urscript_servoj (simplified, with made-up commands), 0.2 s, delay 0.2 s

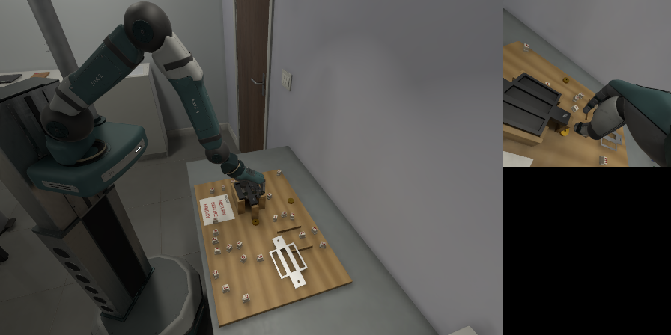R joints -17 44 121 -23 0, 536 158 149, 0 0 -100, 96 29 0, 14, tips 15 27 125, 15 67 126, 6 44 74. Torso joints 790. Base. Camera 667 -475 773, -17 77 -61, 98 22 1
servoj([-0.2906, 0.7749, 2.1144, -0.3955, -0.0078])
rq_move(219)
set_thumb([0.015, 0.027, 0.125])
set_index([0.015, 0.067, 0.126])
set_middle([0.006, 0.044, 0.074])
set_torso([0.790])
set_base([0.000, 0.000, 0.0000])

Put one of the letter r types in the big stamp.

servoj([-0.3204, 1.0375, 1.7368, -0.2996, -0.2719])
set_base([0.000, 0.000, 0.0004])
